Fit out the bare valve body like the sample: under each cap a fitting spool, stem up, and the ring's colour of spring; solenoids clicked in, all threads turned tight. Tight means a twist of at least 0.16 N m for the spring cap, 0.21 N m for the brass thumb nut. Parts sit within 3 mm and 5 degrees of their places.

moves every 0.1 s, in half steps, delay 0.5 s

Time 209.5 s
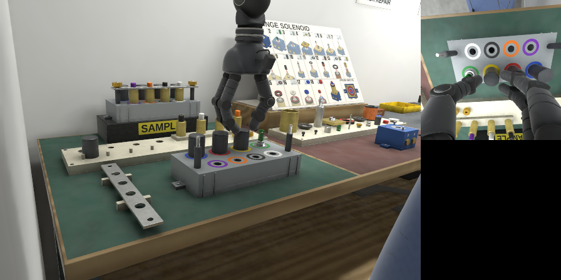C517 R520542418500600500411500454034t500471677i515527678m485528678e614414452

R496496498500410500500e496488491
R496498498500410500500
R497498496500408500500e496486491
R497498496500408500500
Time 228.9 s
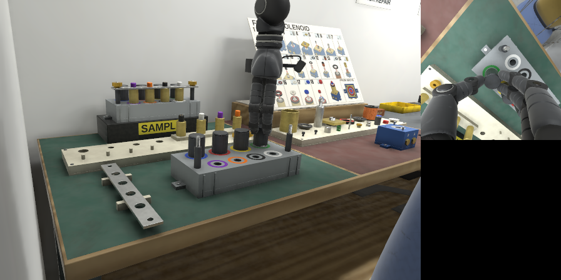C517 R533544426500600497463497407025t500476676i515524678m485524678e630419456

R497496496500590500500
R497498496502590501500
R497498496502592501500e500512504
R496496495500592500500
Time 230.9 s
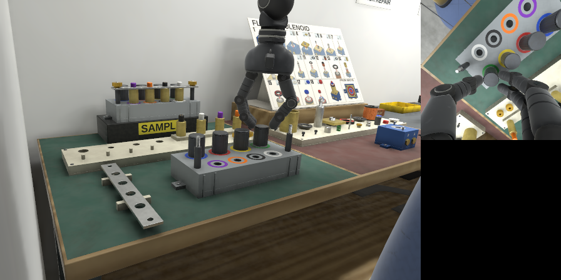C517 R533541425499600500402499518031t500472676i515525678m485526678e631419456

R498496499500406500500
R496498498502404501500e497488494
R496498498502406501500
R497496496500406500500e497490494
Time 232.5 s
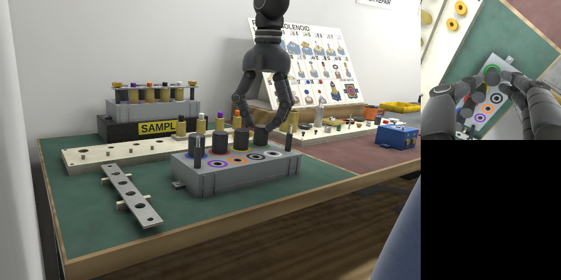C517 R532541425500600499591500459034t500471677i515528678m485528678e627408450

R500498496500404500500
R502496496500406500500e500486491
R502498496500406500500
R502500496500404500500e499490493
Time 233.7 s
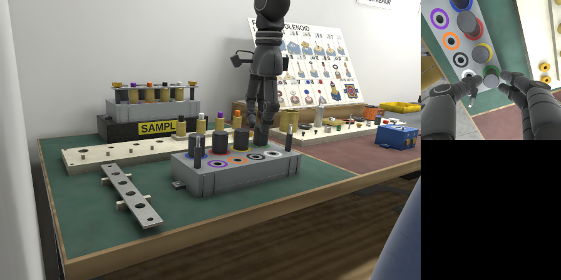C517 R532543425500600500484500599034t500471677i515528678m485528678e623399443

hold
hold
hold
R497498496
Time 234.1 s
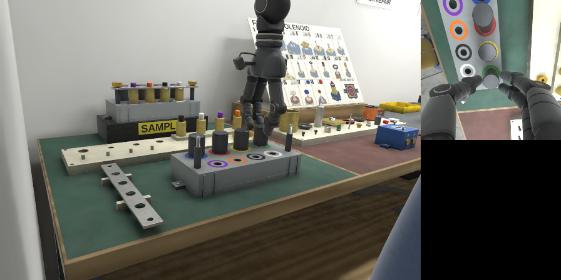C517 R533543425500600500466501594034t500471677i515528678m485528678e623398443

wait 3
R501498498500502500500t500505500i500496500m500495500
R501498498500504500500
R501496498500506500500t500505500i500496500
R499496497500510500500t500499500i500496500m500501500
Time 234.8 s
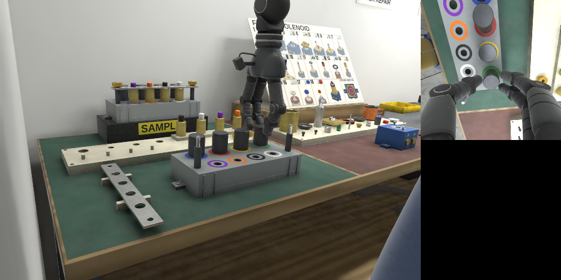C517 R532544425500600500466501594034t500471677i515528678m485528678e623399443

R499498497500518500500i500496501e502502501
R499498497500532500500i500495500
R497498496500558500500t500506498i500499499m500497499
R497498496500582500500t500510497i500497498m500494498
R499498497501590498500t500512497i500495498m500491498e503516511
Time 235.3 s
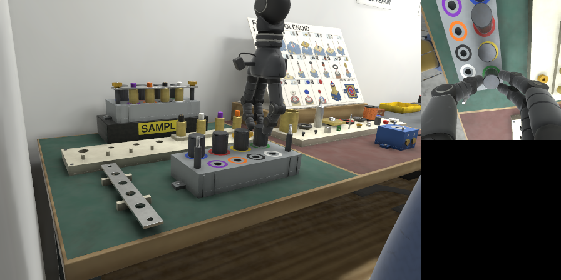C517 R533543425500600499469501595029t500473677i515525678m485525678e623399444

R499498497501592498500t500511497i500493498m500490498
R497498496502594501500t500512496i500491497m500489497e503516511
R499498497502594501500t500513495i500489496m500487496
R499498497500594500500
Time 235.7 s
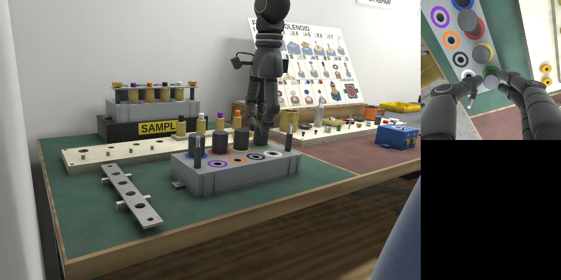C517 R532543425500600499496501600029t500473677i515522678m485526678e624400444

R497498496500592500500e503518511
R497498496500594500500
R497496496500594500500e506518510
R498496495500594500500
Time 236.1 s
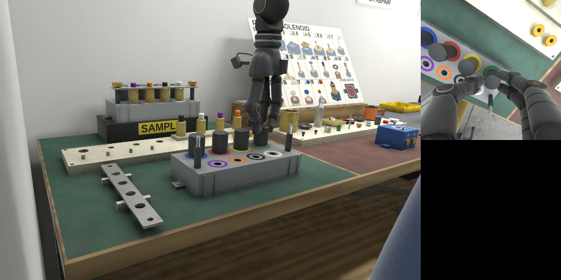C517 R532544425500600499562500578025t500476676i515522678m485525678e624403446

R498498495500594500500e503518511
R498498495500594500500
R498496495500594500500e504518509
R497496494500592500500
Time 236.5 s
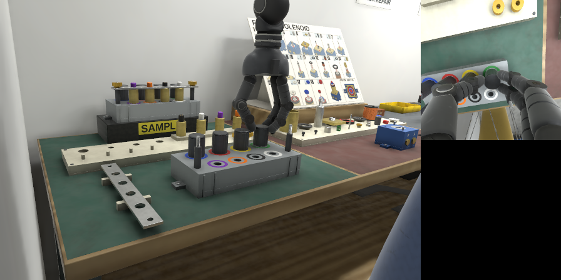C517 R532544426500600499598500518024t500477676i515522678m485525678e626407449

R497496494500594500500e506518510
R496496495500594500500
R496498495500594500500e506516510
R496496495500594500500
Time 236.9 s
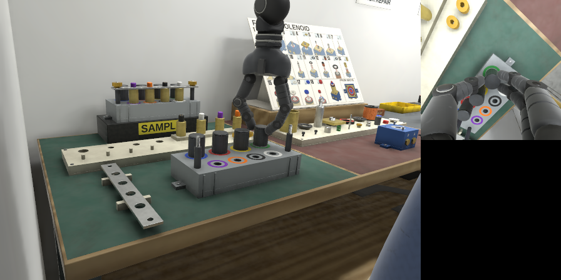C517 R533544426500600500585500448024t500476676i515522678m485525678e627410451

R496496495500592500500e507516508
R496498495500594500500
R496496495500594500500e509516509
R495496497500594500500
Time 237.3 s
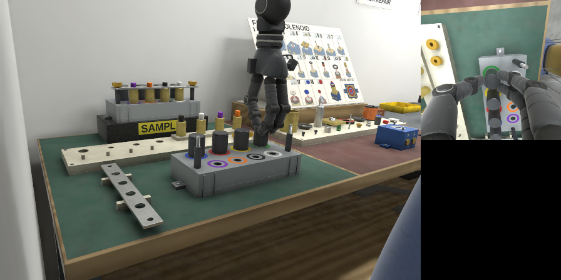C517 R533544426500600500530500405025t500476676i515522677m485525678e628413453

R496496498502594501500i500491497e509516509
R496496498502592501500
R496496498500594500500e508514506
R496496500499594502500
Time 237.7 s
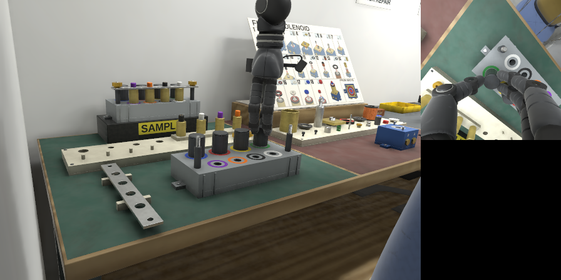C517 R534544425501600499459500409025t500476676i515521677m485524678e628416454

R496496498502594501500e507514508
R496496498502594501500
R496496500500592500500e505514507
R496496500500590500500
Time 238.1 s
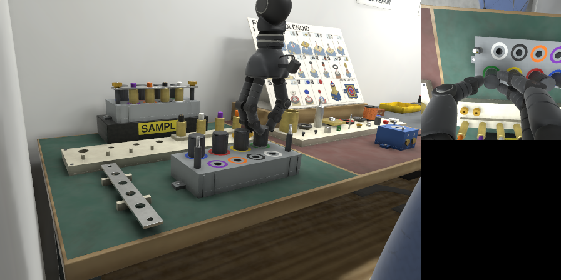C517 R534544425501600500409501458025t500475676i515521677m485524678e629419455

R498496499502562501500
R498496499502524501500
hold
R500496500500500500500
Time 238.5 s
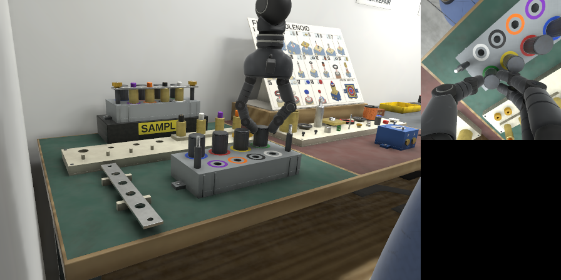C517 R533544425500600500404501529025t500475676i515521677m485524678e629421457

hold
Rt500512496i500493498m500490497
R498492499t500505499i500497499m500496499
R498488499502498501500t500499500i500501500m500501500
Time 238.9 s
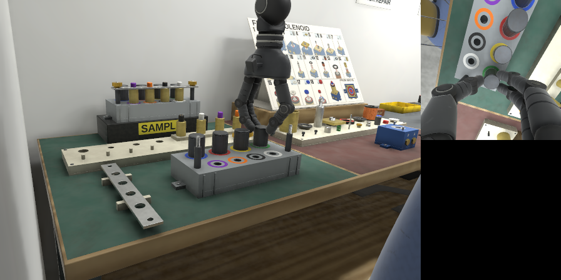C517 R533544425500600499427501568025t500475676i515521677m485524678e629423458

R500486500502480501500t500498500i500502500m500502500e508488493
R500484500500458500500t500498500i500503500m500503500e508484493
R501488498500434500500m500503500e507488495
R501494498500416500500t500499500i500504500e506492497
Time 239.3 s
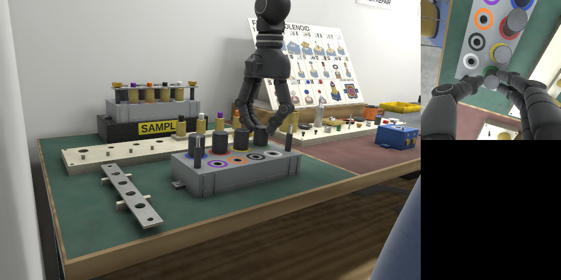C517 R533544425501600499427501568025t500475676i515521677m485524678e629424458

R499498497500410500500t500499500i500504500
R498498499500408500500t500499500m500501500e502494496
R500498500500408500500t500499500
R499498497500408500500e502492496
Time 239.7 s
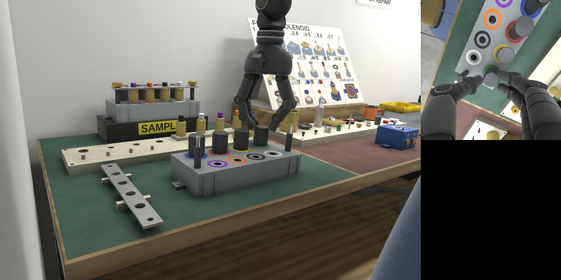C517 R533541425500600499414500550030t500472677i515523678m485526678e630421456

R499498497500408500500
R498496499500408500500e500490496
R498498499500408500500
R496498498500408500500e498490495
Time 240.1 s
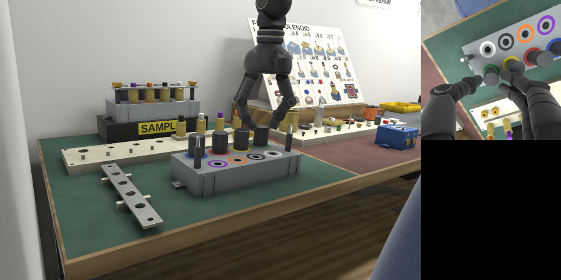C517 R533541425500600499401500483033t500471677i515527678m485527678e630418455

R497498496500408500500
R497496496502408501500e498490495
R497498496502408501500
R497498496500408500500e498490495
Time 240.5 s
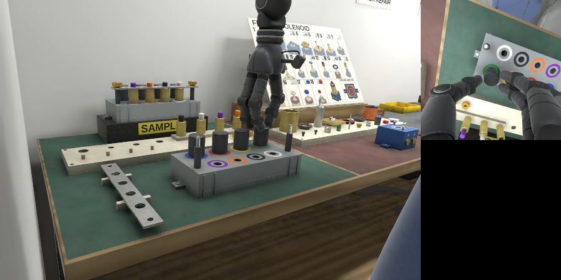C517 R533541426500600499437499423034t500471677i515528678m485528678e630416454

R496498498500408500500
R497496496500408500500e498490495
R497498496500406500500
R497498496500406500500e499488493
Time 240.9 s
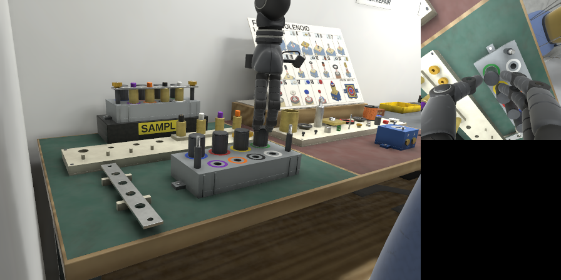C517 R533541426500600500503500400034t500471677i515528678m485528678e629413453

R497498496500408500500
R498496495500408500500e498488495
R500498496500408500500
R500498496500408500500e500490496
